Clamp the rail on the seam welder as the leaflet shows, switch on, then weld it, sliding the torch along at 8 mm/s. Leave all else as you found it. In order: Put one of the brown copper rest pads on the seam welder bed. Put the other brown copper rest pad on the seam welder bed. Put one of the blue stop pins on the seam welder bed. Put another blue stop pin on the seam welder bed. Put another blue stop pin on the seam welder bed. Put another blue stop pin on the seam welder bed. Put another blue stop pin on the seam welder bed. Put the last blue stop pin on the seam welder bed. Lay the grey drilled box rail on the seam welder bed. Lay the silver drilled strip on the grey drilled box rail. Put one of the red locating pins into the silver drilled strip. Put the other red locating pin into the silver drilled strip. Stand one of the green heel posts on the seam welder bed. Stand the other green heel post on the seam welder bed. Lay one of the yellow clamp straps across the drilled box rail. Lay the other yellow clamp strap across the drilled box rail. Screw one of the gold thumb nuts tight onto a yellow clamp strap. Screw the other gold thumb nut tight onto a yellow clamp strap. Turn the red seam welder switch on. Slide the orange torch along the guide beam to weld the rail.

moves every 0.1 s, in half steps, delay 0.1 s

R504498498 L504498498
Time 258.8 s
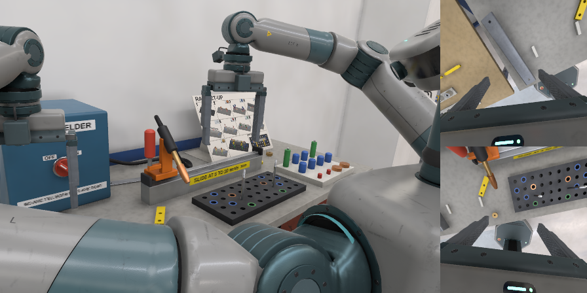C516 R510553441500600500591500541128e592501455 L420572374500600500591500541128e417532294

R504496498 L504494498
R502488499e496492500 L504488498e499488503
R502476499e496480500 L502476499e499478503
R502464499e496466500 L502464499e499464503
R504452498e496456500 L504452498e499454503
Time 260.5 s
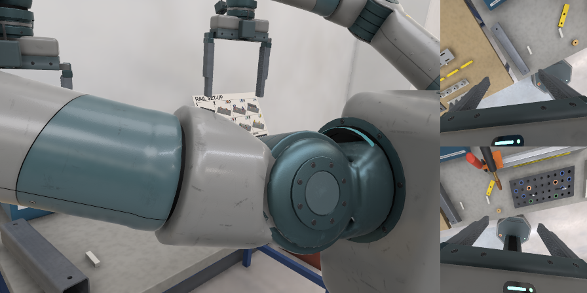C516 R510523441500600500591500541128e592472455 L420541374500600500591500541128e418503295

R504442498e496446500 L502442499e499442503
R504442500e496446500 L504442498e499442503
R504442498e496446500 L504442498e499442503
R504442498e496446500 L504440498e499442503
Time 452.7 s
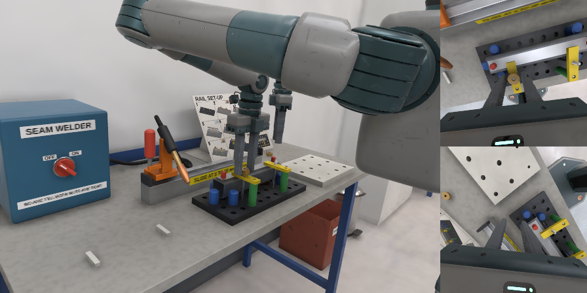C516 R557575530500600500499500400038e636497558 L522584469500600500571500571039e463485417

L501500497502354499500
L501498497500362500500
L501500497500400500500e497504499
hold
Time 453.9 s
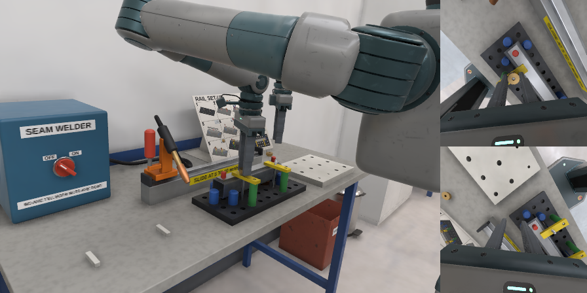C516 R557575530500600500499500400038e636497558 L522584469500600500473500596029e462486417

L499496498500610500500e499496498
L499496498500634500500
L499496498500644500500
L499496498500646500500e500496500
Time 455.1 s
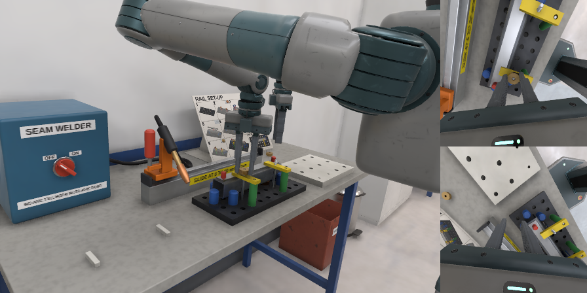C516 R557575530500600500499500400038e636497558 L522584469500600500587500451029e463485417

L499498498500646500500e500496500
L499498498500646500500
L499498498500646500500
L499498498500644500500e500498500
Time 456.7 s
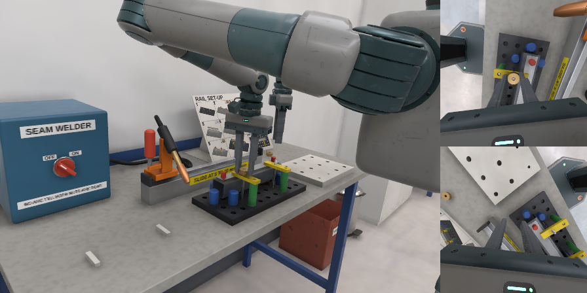C516 R557575530500600500499500400038e636497558 L522584469500600500416500555029e463483418

hold
hold
hold
hold
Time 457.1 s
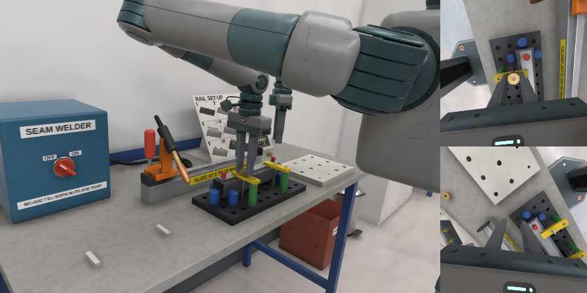C516 R557575530500600500499500400038e636497558 L522584469500600500432500573029e463484418

L498498496502500499510
hold
hold
L501498497
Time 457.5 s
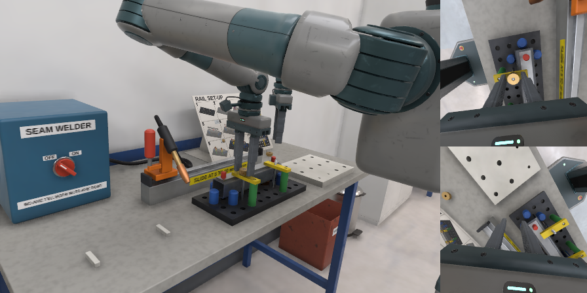C516 R557575530500600500499500400038e636497558 L522584469500600501432500573039e463484417

L503498496500492500500
L504498498500454500500
L501498497500410500500e501502502
L501498497500374500500
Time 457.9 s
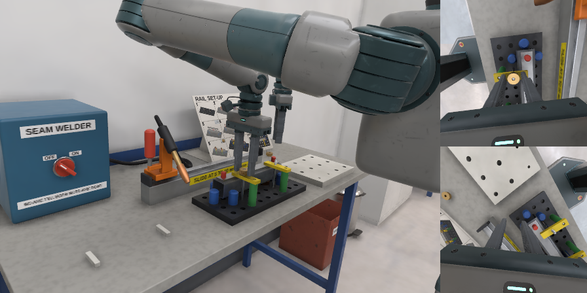C516 R557575530500600500499500400038e636497558 L522584469500600501418500558039e463484417

L499498498500360500500e501500502
L501498497500356500500
L501498497500356500500
L501498497500356500500e501502502
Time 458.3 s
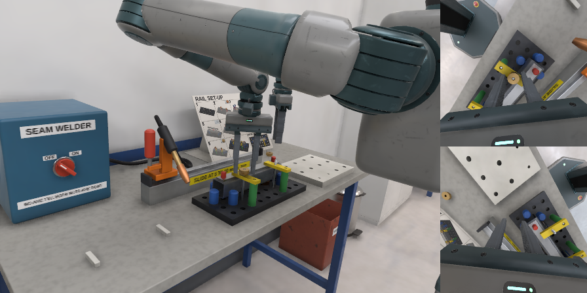C516 R557575530500600500499500400038e636497558 L522584469500600500400500491039e463484417

L500500496500356500500
L501500497500356500500
L501500497500356500500e497506499
L501498497500354500500
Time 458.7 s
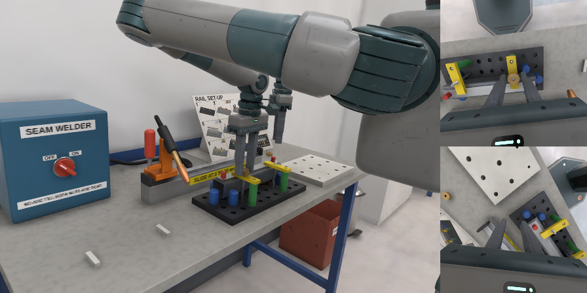C516 R557575530500600500499500400038e636497558 L522584469500600500439500421039e463484417

L501498497500354500500e496500497
L501498497500354500500
L501498497500356500500
L501498497500356500500e496504497
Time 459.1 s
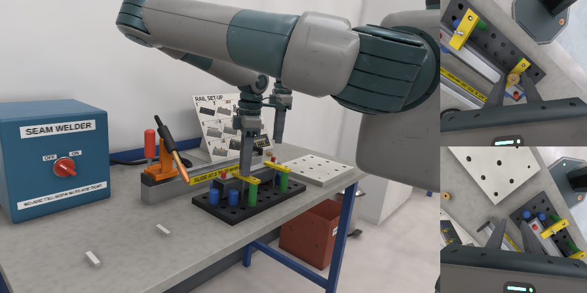C516 R557575530500600500499500400038e636497558 L522584469500600500517500401039e463484417

L499498498500356500500
L501498497500356500500e496502497
L501498497500356500500
L501500497500356500500e496502497
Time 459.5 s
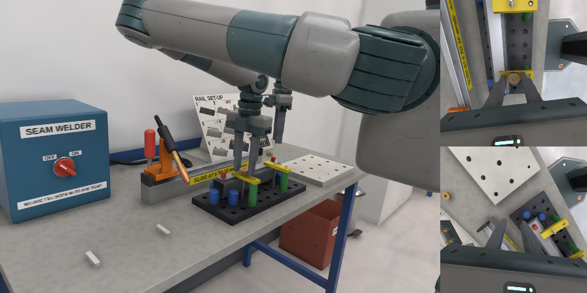C516 R557575530500600500499500400038e636497558 L522584469500600500584500446039e463485417

L501500497500356500500
L501500497500354500500
L501498497500354500500e496504497
L501498497502356499500
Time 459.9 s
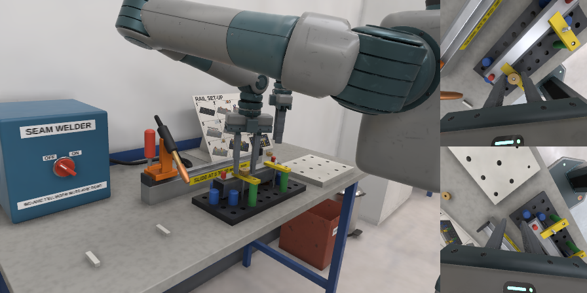C516 R557575530500600500499500400038e636497558 L522584469500600500597500525039e463485417

L498498496502356499500
L501498497500356500500e496504497
L501498497500354500500
L501498497500354500500e501500502
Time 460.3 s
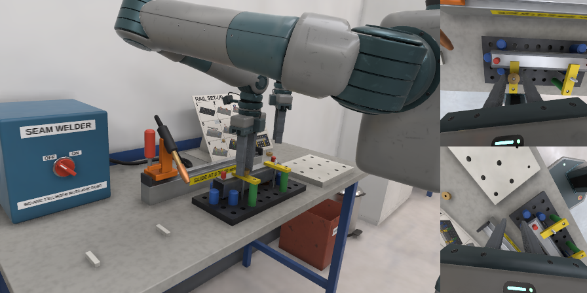C516 R557575530500600500499500400038e636497558 L522584469500600500538500592039e462486417

L501498497500362500500
L501500497500402500500
L499500498500446500500
hold
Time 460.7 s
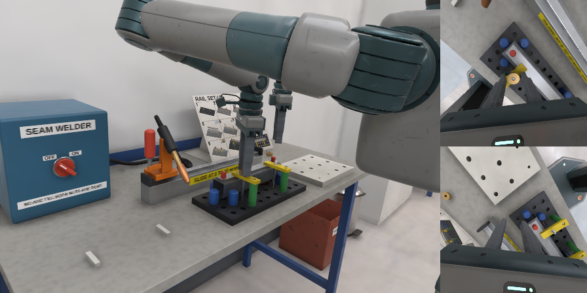C516 R557575530500600500499500400038e636497558 L522584469500600500479500598039e462486417

L501498497
hold
hold
L501498497502500499461
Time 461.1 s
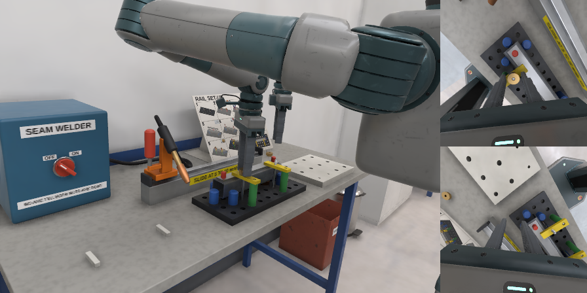C516 R557575530500600500499500400038e636497558 L522584469500600500474500597039e462487417

hold
hold
hold
L500498496500526500500
L500498496500570500500
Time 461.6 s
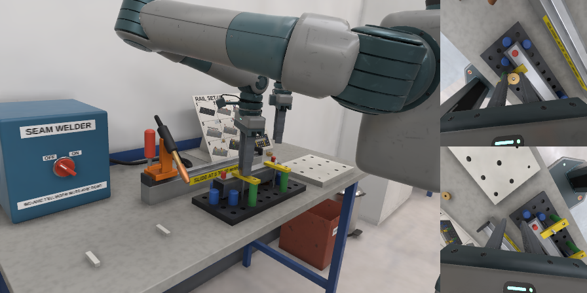C516 R557575530500600500499500400038e636497558 L522584469500600500474500597029e462487417

L500498496500610500500e499494498
L500498496500634500500
L501498497500642500500
L501498497500644500500e501498502
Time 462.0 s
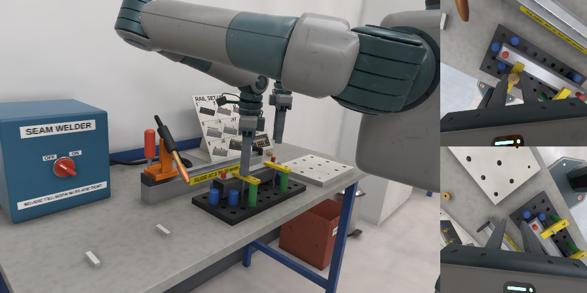C516 R557575530500600500499500400038e636497558 L522584469500600500534500594029e462486417

L501498497500644500500
L501498497501644502500
L501498497501644502500e500496500
L501498497500646500500
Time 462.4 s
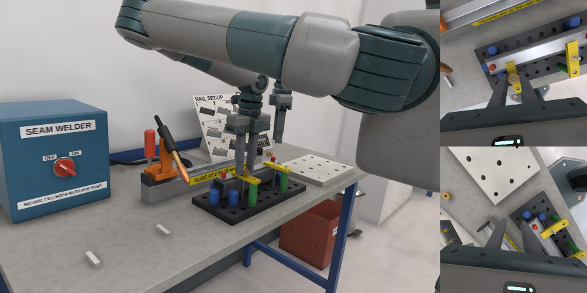C516 R557575530500600500499500400038e636497558 L522584469500600500592500540029e462486417

L501498497500646500500
L501498497500646500500e500496500
L501498497500644500500
L501498497501644502500
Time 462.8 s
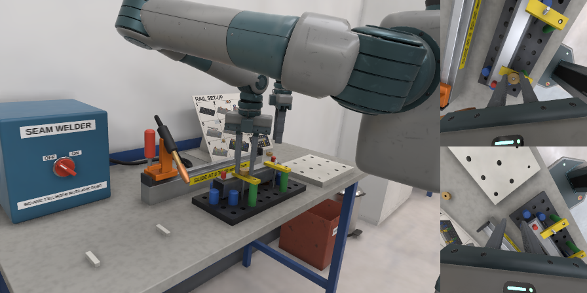C516 R557575530500600500499500400038e636497558 L522584469500600500591500459029e463485417

L501498497501644502500e501500502
L501498497500646500500
L501498497500646500500e500494500
L501498497500646500500
